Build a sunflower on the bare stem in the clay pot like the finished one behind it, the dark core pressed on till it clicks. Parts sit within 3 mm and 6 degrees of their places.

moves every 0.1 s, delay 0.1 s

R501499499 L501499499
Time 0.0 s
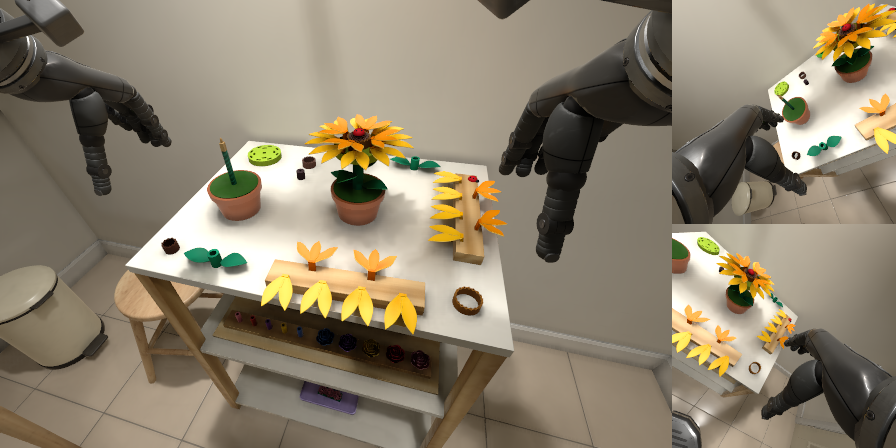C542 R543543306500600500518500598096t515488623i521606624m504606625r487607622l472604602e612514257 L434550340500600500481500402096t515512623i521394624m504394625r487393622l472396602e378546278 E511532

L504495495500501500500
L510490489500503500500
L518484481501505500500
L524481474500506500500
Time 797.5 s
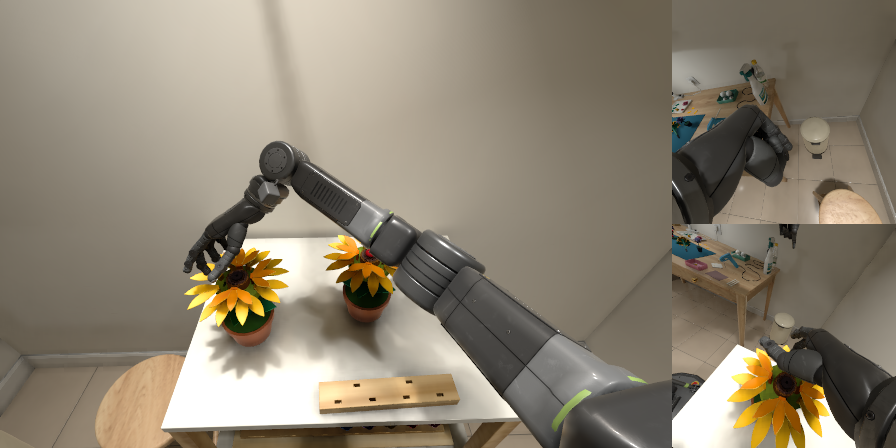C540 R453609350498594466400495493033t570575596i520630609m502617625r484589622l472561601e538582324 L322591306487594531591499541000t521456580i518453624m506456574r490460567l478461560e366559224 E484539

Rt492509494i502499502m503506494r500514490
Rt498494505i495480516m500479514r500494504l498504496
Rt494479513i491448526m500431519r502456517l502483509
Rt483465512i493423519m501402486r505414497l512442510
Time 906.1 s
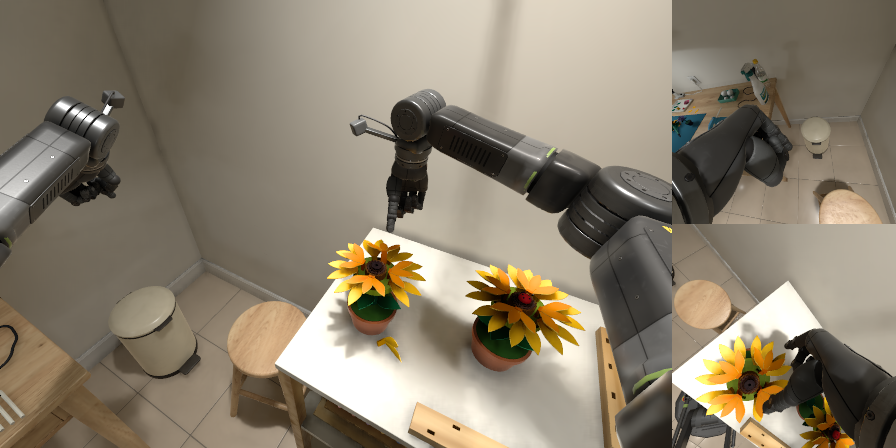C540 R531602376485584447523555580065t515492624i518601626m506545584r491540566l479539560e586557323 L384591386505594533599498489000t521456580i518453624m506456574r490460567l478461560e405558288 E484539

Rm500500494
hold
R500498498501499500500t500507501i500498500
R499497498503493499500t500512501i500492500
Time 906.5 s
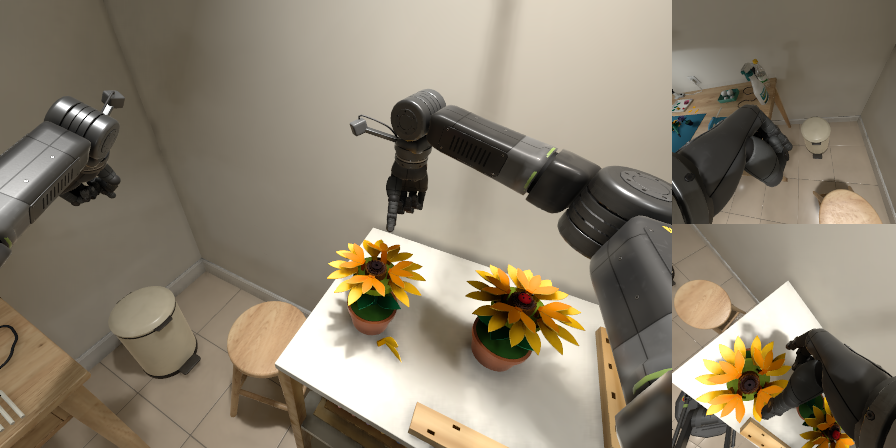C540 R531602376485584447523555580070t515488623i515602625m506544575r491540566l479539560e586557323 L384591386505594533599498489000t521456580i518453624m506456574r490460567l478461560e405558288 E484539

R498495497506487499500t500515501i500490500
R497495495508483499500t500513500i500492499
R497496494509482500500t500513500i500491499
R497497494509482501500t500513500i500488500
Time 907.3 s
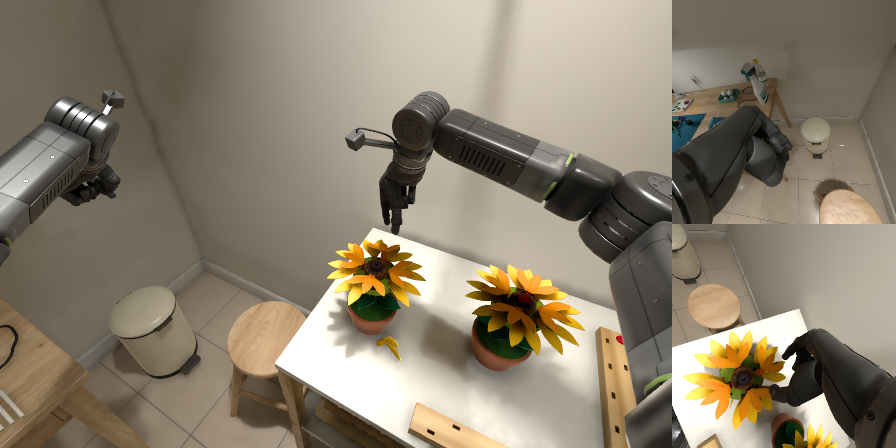C540 R530601374504592462488538592026t515519624i515576625m506544574r491540566l479539560e592557320 L384591386505594533599498489000t521456580i518453624m506456574r490460567l478461560e405558288 E484539

R497500494508482503500t500502500i500495500
R498500494508482504500t500503500i500497500e512501493
R498501494507482504500t500501500
R499501494507482505500i500498500m500500499r500500499l500500499
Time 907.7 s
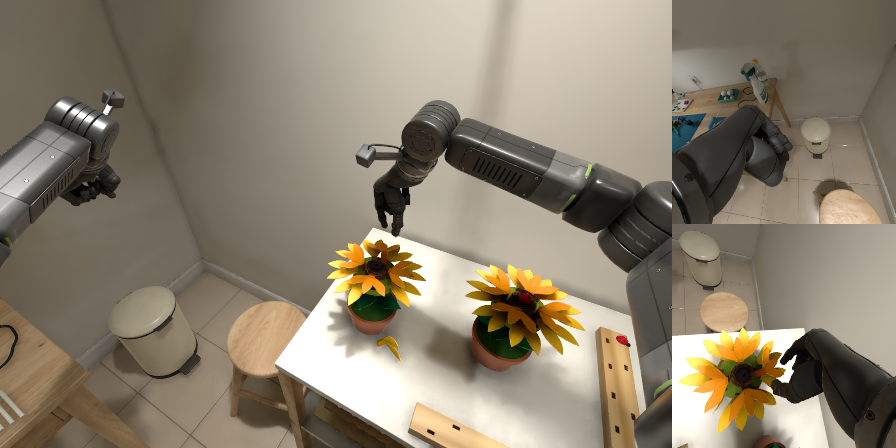C540 R529601373508596475463527589016t515525624i515567625m506544574r491540566l479539560e598558317 L384591386505594533599498489000t521456580i518453624m506456574r490460567l478461560e405558288 E484539

R498501494507482505500i500499500m500500501r499500500l499500500
R498502495507482506500t500502500i500498500m500500499r500500499l500500499
R498502495506482506500i499500500m500500501r500500501l500500501
R499502495505482507500
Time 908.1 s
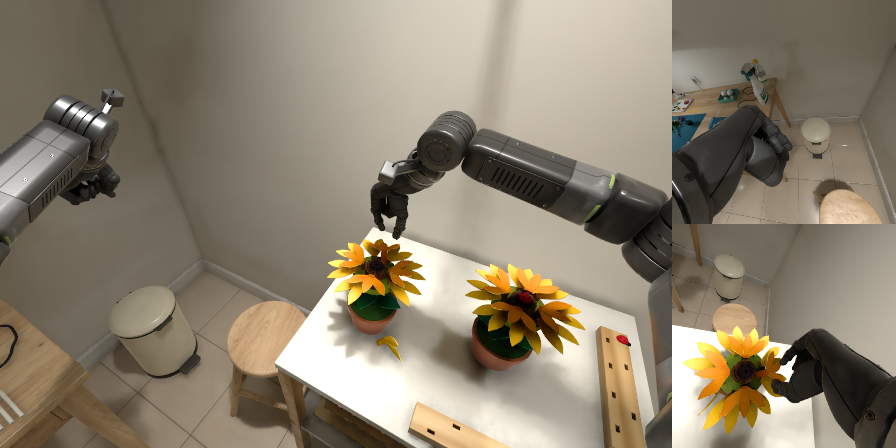C540 R528602371507599486440515578014t515526624i516566625m506543574r490540566l478539559e603560313 L384591386505594533599498489000t521456580i518453624m506456574r490460567l478461560e405557288 E484539

R499502496505482507500
R499502496504481506500
R499503496503481505500
R499502497502480505500
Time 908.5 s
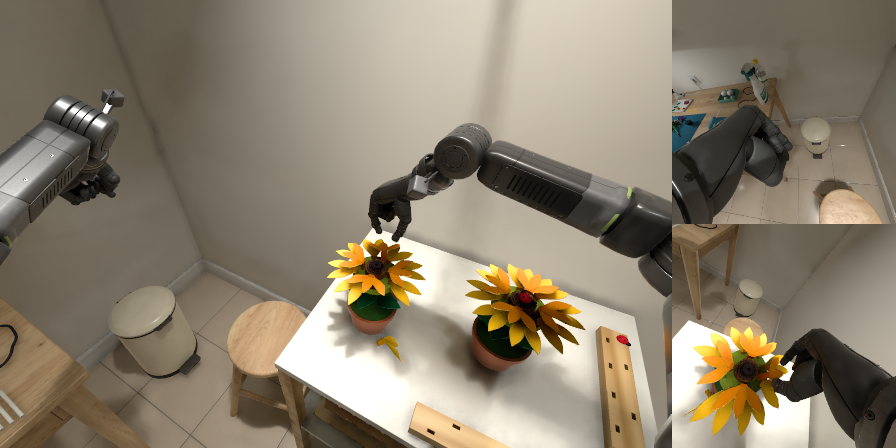C540 R527604370500600494421504561012t515528624i515566626m506543574r490540567l479539560e607563310 L384591386505594533599498489000t521456580i518453624m506456574r490460567l478461560e405557288 E484539

R499503497501480504500
R499503497500480502500
R498504497500480501500
R498503498500482501500e490501508
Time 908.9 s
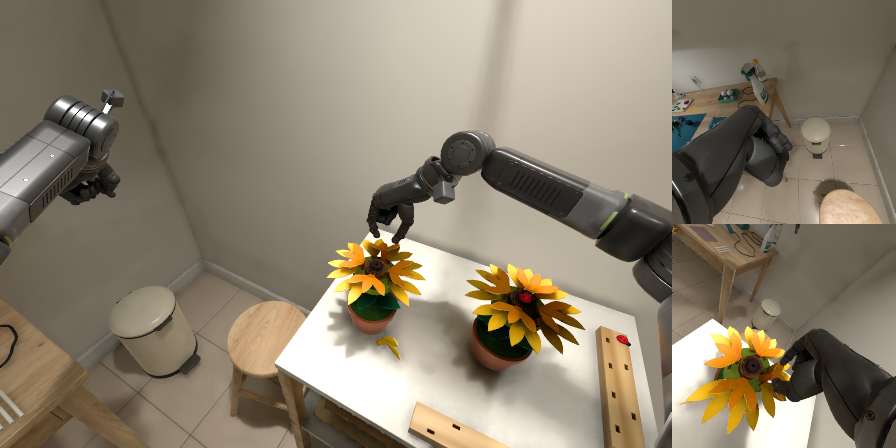C540 R527605370496600495407498536012t515528624i515566626m506543574r490540567l479539560e606565310 L384591386505594533599498489000t521456580i518453624m506456574r490460567l478461560e405557288 E484539

R498504498500484500500
R499504498500488500500
R499504498499492500500
R500505498499495500500
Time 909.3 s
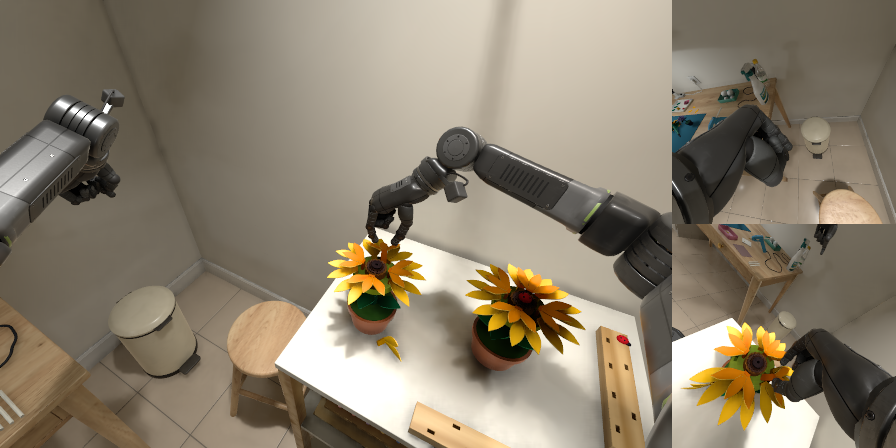C540 R527607369497600494401498515012t515528624i515566626m506543574r490540567l479539560e602566313 L384591386505594533599498489000t521456580i518453624m506456574r490460567l478461560e405557288 E484539

R500506498
R500505498
hold
hold
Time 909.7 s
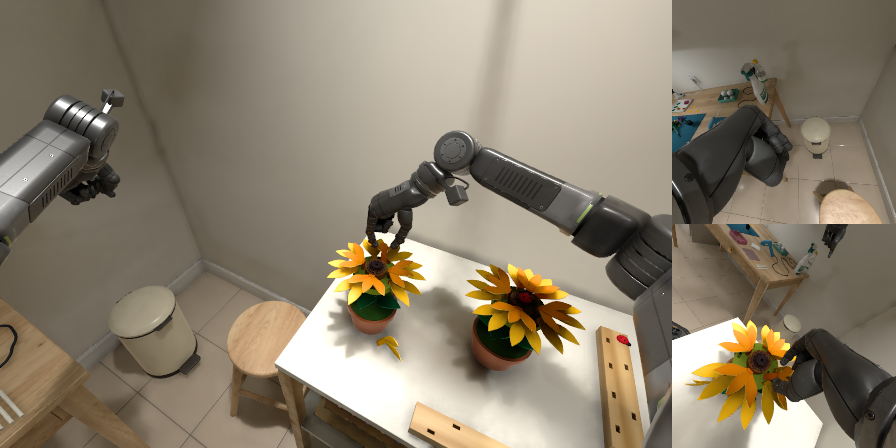C540 R527610369497600493401498510012t515528624i515566626m506543574r490540567l479539560e601567313 L384591386505594533599498489000t521456580i518453624m506456574r490460567l478461560e405557288 E484539

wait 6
R499502499
R499506499
R499508499499500500500
R499508500
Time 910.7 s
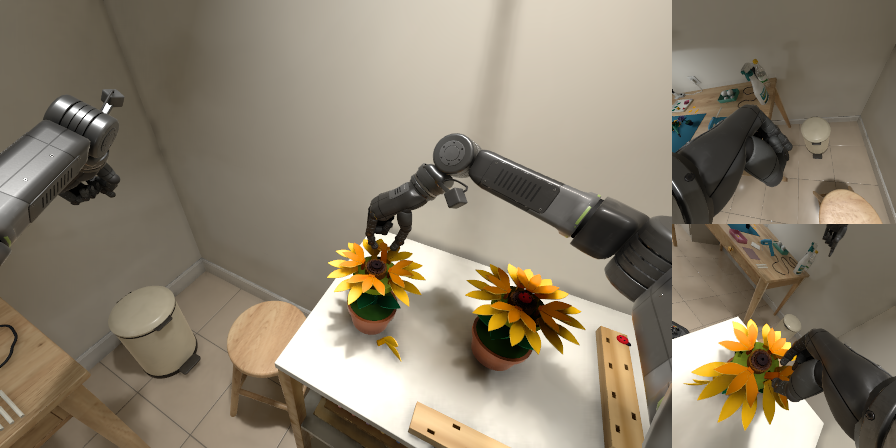C540 R527611369497600493401498510012t515528624i515566626m506543574r490540567l479539560e601568313 L384591386505594533599498489000t521456580i518453624m506456574r490460567l478461560e405557288 E484539

R499507500
R499507500t500503500i501497500
R500504499t500502499m500500499r500500499l500500499
R500502499r500500498l500500498
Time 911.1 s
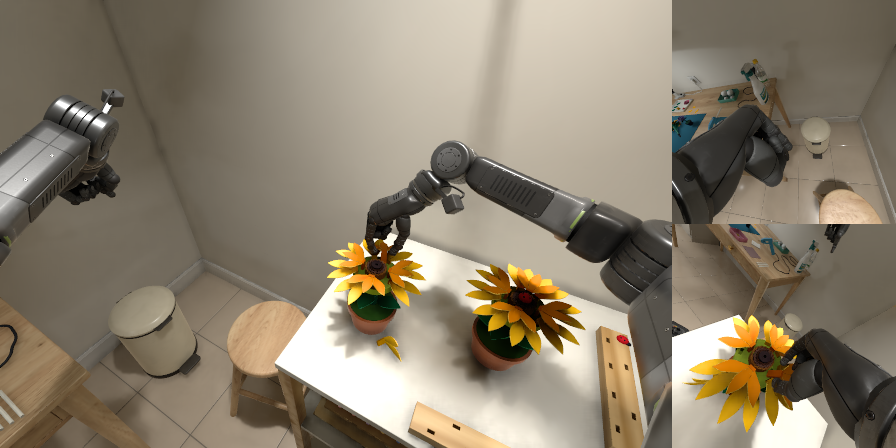C540 R527615369497600492401498510011t515528624i515566626m506543574r490540567l479539560e600569314 L384591386505594533599498489000t521456580i518453624m506456574r490460567l478461560e405557288 E484539

R500501499t500501500i500499500m500501500r500500499l500500499
Ri500498499m500500499
Rr500500499l501500500
Rt500503500i500496500m500500501r500500501l501500501
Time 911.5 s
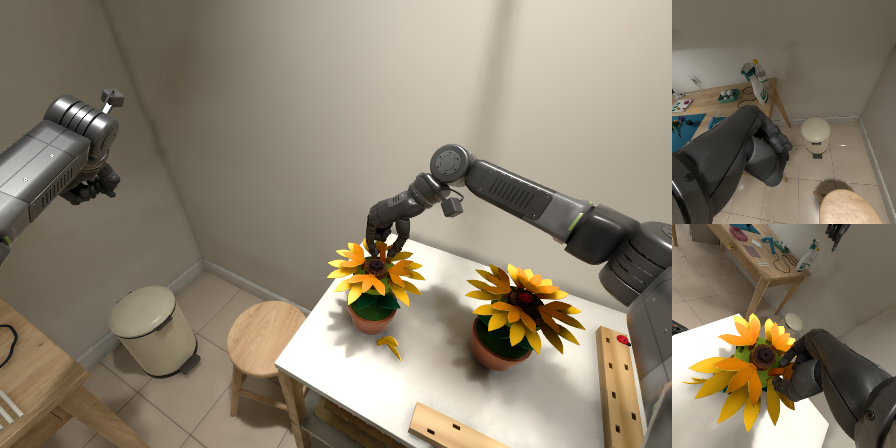C540 R527616370497600492401498510008t515530624i516563625m506544574r490540565l478539559e600570314 L384591386505594533599498489000t521456580i518453624m506456574r490460567l478461560e405557288 E484539

Rt500504500i500498501l500500501
Rt500504500i500497500
Rt499504500i500497500
Rt500501500m500500499l500500499
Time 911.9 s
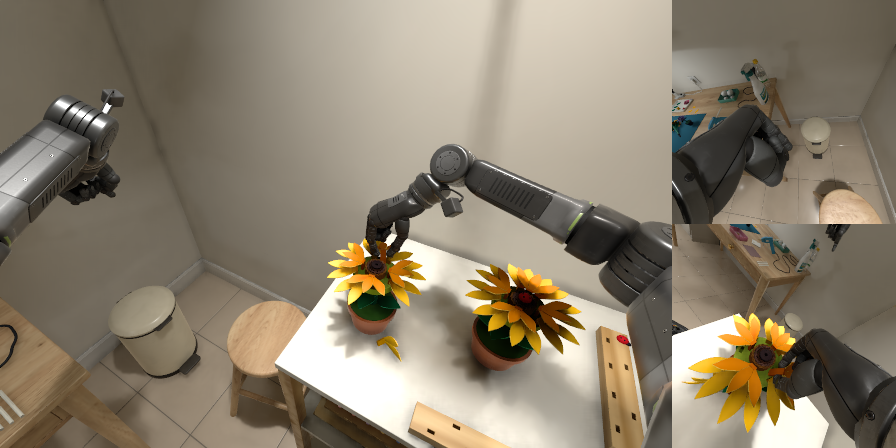C540 R527616370497600492401498510003t515533624i516560626m506544574r490540566l479539560e600570313 L384591386505594533599498489000t521456580i518453624m506456574r490460567l478461560e405557288 E484539

Rm500500498r500500499
Rt500502499i500496499r500500498l501500498
hold
Ri500497499m500500499
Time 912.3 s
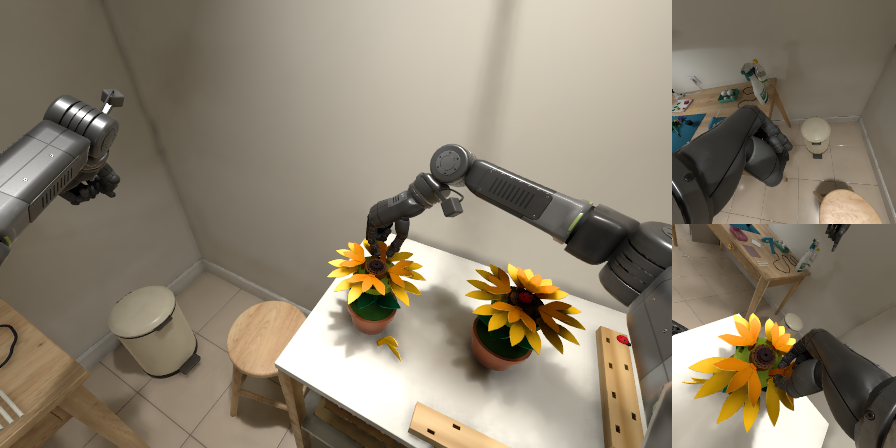C540 R527616370497600492401498510002t515534624i516558626m506544573r490540565l479539559e600570314 L384591386505594533599498489000t521456580i518453624m506456574r490460567l478461560e405557288 E484539

R499498499
R499497499501500500500
R499496499502502500500
R499495499504504500500
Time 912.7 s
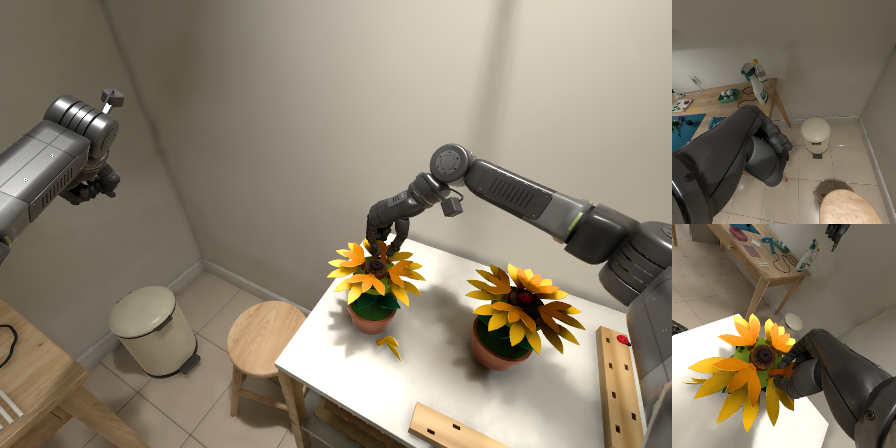C540 R526616370497600492401498510002t515534624i516558625m506544572r490540564l479539558e600570314 L384591386505594533599498489000t521456580i518453624m506456574r490460567l478461560e405557288 E484539

R499495498507507499500
R499496497511509498500
R498496495514511497500
R497497494515512497500
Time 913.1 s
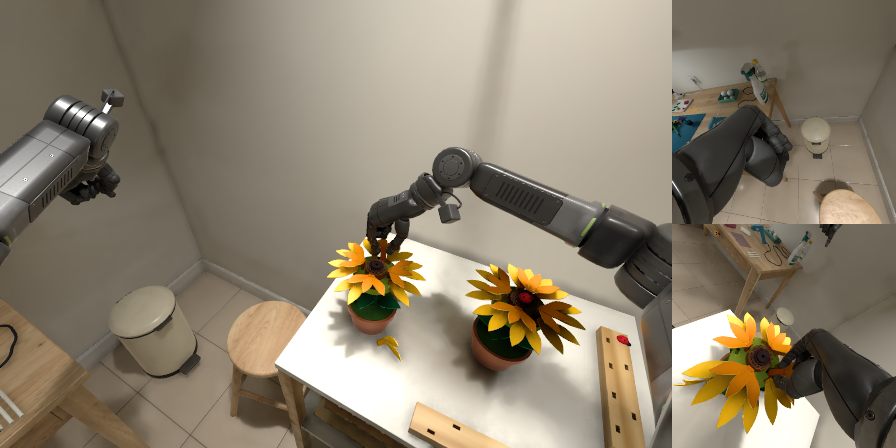C540 R526614370498600502402498519002t515534624i516558625m506544572r490540564l479539558e604569311 L384591386505594533599498489000t521456580i518453624m506456574r490460567l478461560e405557288 E484539

R496497494515512496500
R497498495515512496500
R497498495515511495500 L500499499
R497499495513509495500
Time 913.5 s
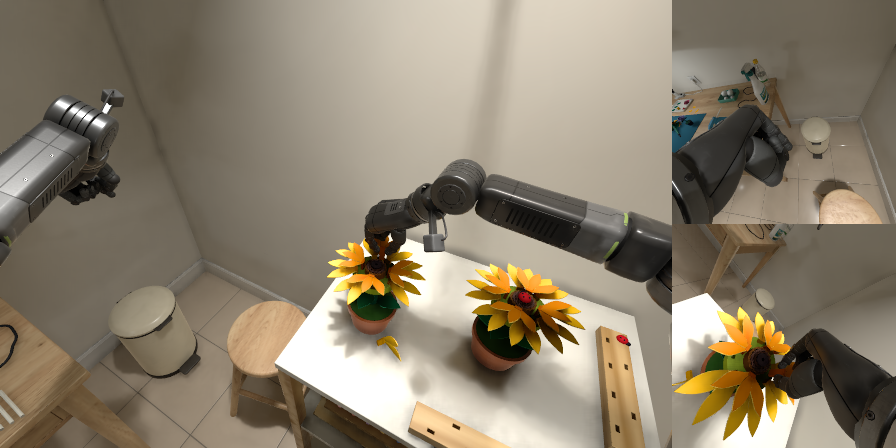C540 R526614369505597522406497535002t515534624i516558625m506544572r490540564l479539558e609567307 L384591386505594533599498489000t521456580i518453624m506456574r490460567l478461560e405557288 E484539

R498499497508505497500
hold
R500499499
hold
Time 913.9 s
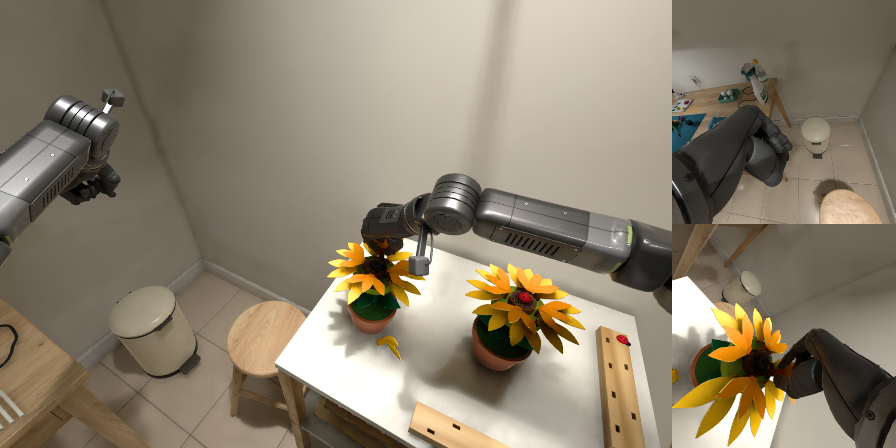C540 R525613369512594533409497542002t515534624i516557625m506544572r490540564l479539558e610567306 L385591386505594533599498489000t521456580i518453624m506456574r490460567l478461560e405557289 E484539

hold
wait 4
R500499498500500503500
R500500497500501505500
R500501496500501505500
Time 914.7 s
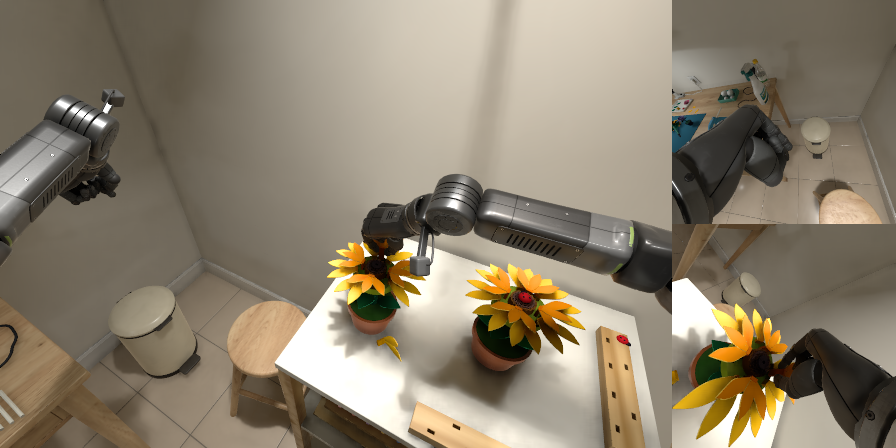C540 R525614368510594533409495542002t515534624i516557625m506544572r490540564l479539558e611567306 L385591386505594533599498489000t521456580i518453624m506456574r490460567l478461560e405557288 E484539

R499501496
R499501497
R499501498
R499501499
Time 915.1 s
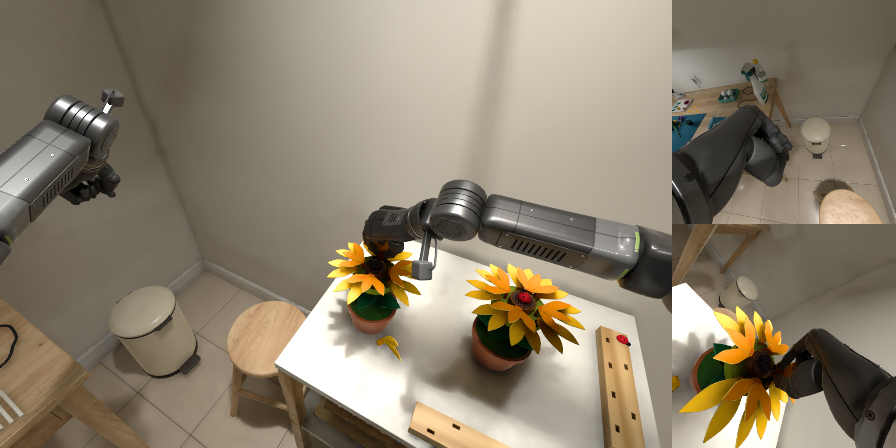C540 R525615368507594533410492543002t515534624i516557625m506544572r490540564l479539558e612568304 L384591386505594533599498490000t521456580i518453624m506456574r490460567l478461560e405557288 E484539

R499500499
hold
hold
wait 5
L514503497499502496500
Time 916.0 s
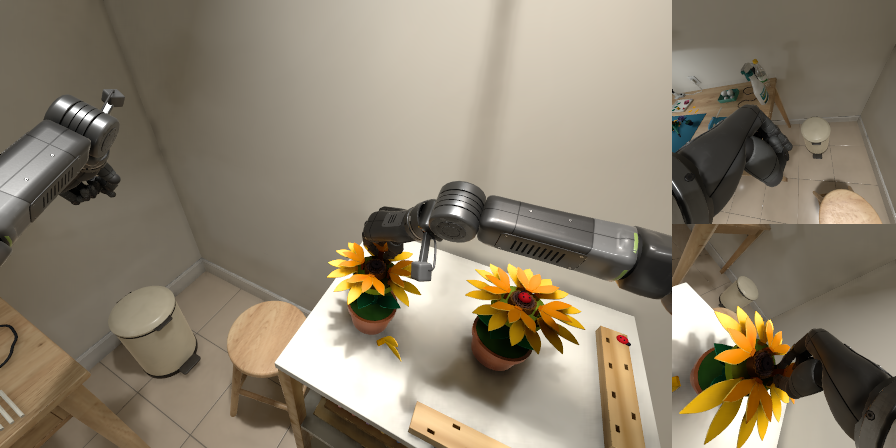C540 R525615368507594533410492543002t515534624i516557625m506544572r490540564l479539558e612568304 L385591386505594533599498489000t521456580i518453624m506456574r490460567l478461560e405557288 E484539

L529508496498504492500
L542513497498506488500
L548515497497507486500
L552517496497508486500
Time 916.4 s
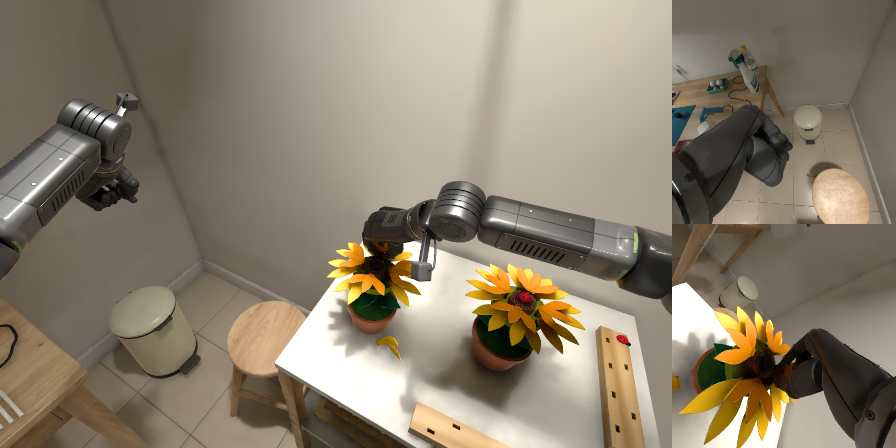C540 R525615368507594533410492543002t515534624i516557625m506544572r490540564l479539558e612568304 L397595386518594530598486484000t521456580i518453624m506456574r490460567l478461560e405560288 E484539

L552516495497509487500
L552516495497509487500e507511502
L551516494497508486500
L551516492497508486500
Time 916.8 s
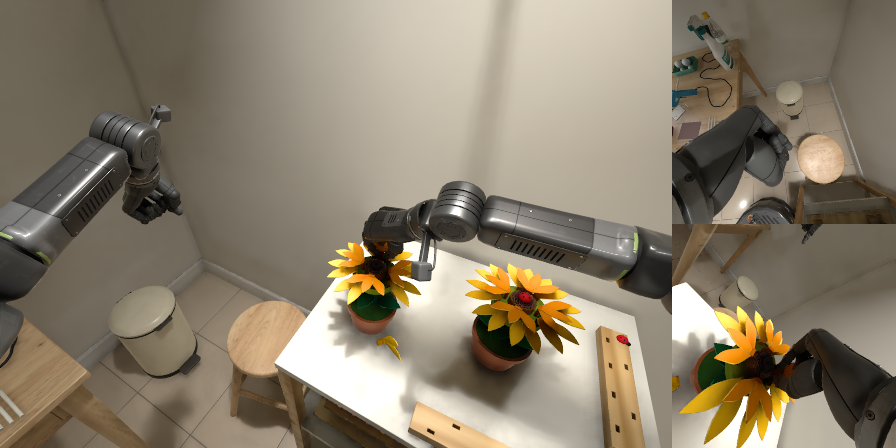C540 R525615368507594533410492543002t515534624i516557625m506544572r490540564l479539558e612568304 L420602384538590523591468474000t521456580i518453624m506456574r490460567l478461560e408565289 E484539

L551515491497508487500
L551515490497508487500
L551514490497508487500
L551514489497508487500
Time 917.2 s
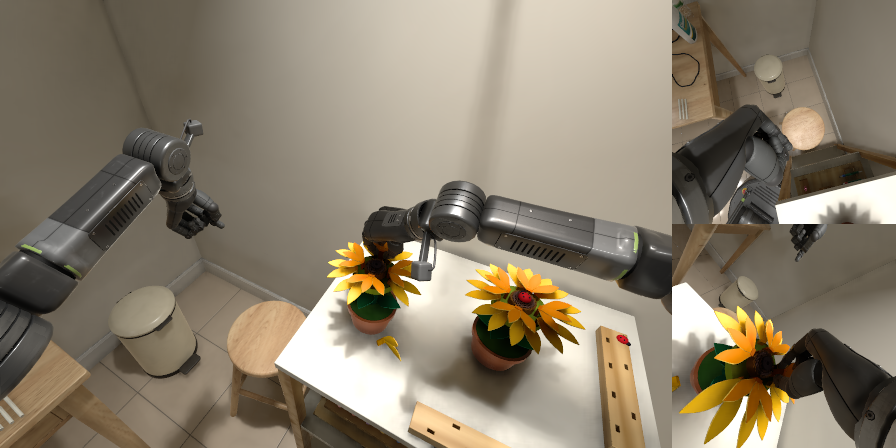C540 R525615368507594533410492543002t515534624i516557625m506544572r490540564l479539558e612568304 L441608380556582514580451466000t521456580i518453624m506456574r490460567l478461560e411572290 E484539

L551514488497508487500e512514500
L550514486497507486500
L550512485498506486500
L549512485497505486500
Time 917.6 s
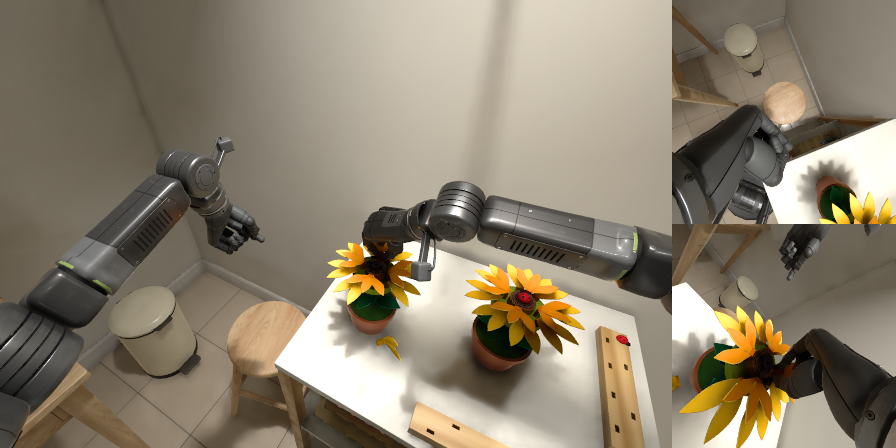C540 R525615368507594533410492543002t515534624i516557625m506544572r490540564l479539558e611568304 L463614375571570504565435461000t521456580i518453624m506456574r490460567l478461560e416578290 E484539

L544511486497505487500
L533508489498504489500
L521505492499502492500
L511502495
